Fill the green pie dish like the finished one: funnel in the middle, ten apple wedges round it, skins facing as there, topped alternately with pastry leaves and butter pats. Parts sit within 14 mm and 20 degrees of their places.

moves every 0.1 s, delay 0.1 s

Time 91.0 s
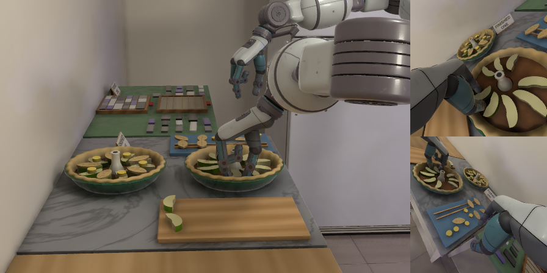C517 R532590655500600500416500446027t521525653i522591655m509555593e661520698 L518615545500600500600500500015t521468654i523418655m509445582e559531433

L499489499500499500500m499500509e502491500
L497483495i500500499e504489497
L494479489500498500500i500502500m500500503e507487491
L488481479500496500500m500500503e509491484
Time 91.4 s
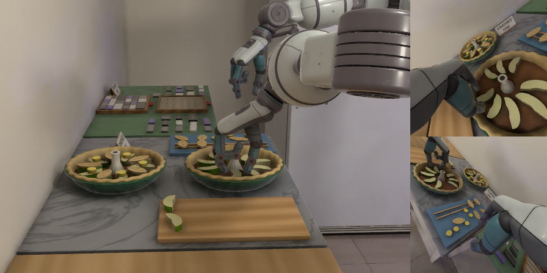C517 R532589655500600500416500446027t521525653i522591655m509555593e661520698 L517609544500600500600500501017t521468653i523415654m508446590e560526432

L482487468500494500500t500500501e512494477
L474491456500492500500m500499502e515497471
L470498447500491500500e517502467
L466501442500489500500e517506467
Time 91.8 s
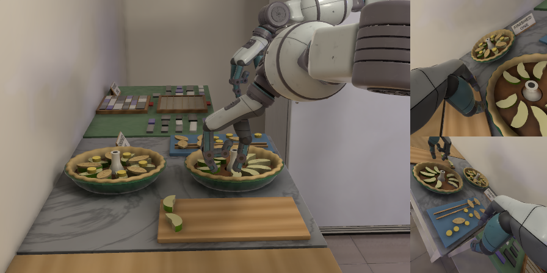C517 R532590655500600500416500446027t521525653i522591655m509555593e661520698 L510605530500600500600500510017t521468653i523416654m509446593e564525425

L465504440500489500500e517507469
L466508441500489500500e516507472
L468510443500490500500e514507477
L472509451499491501500
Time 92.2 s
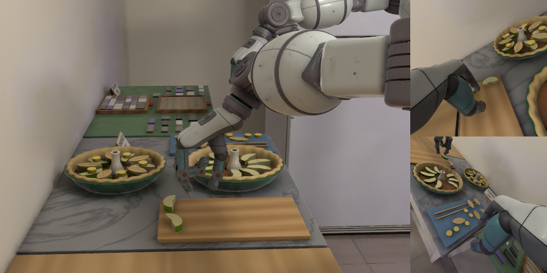C517 R532590655500600500416500446027t521525653i522591655m509555593e661520698 L494607504501600501597499526017t521468654i523416654m509446593e572528409

L477510460499493501500
L484508473499495501500
L490506483500497500500
L496503493500498500500
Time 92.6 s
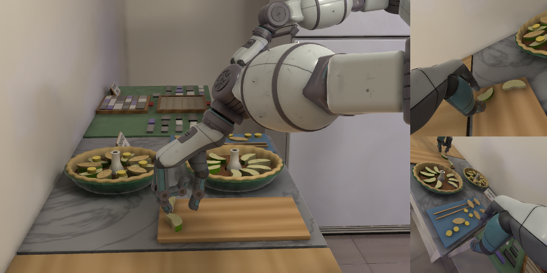C517 R532590655500600500416500446027t521525653i522591655m509555593e661520698 L487611492500600500594500533017t521468654i523416654m509446593e574531406

hold
hold
hold
hold
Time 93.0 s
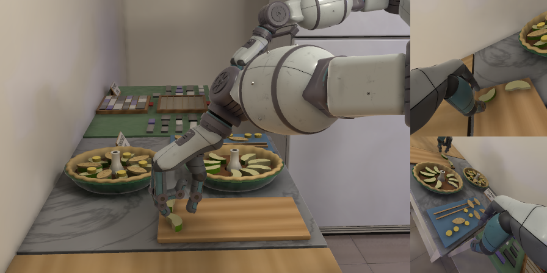C517 R532590655500600500416500446027t521525653i522591655m509555593e661520698 L486611491500600500594500534017t521468654i523416654m509446593e575532405

L499505500500501500500
L498511501500502500500
L498515501499503500500e497504501
L498515502499503501500e498503502
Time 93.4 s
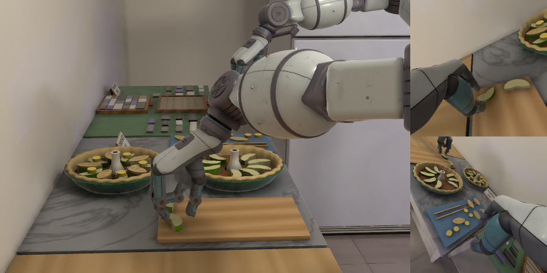C517 R532590655500600500416500446027t521525653i522591655m509555593e661520698 L486615491500600500595500532017t521468654i523416654m509446593e574533405

L499512501500502501500
L500508501
L500504499
L500502499
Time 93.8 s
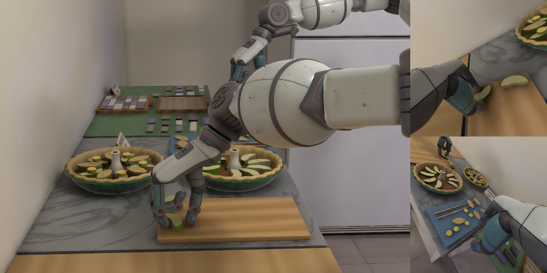C517 R532590655500600500416500446027t521525653i522591655m509555593e661520698 L485618492500600500595500530017t521468654i523416654m509446593e574535406

hold
hold
L500501500t500495499i500502500
L500501501t500494500i500503501
Li500504501
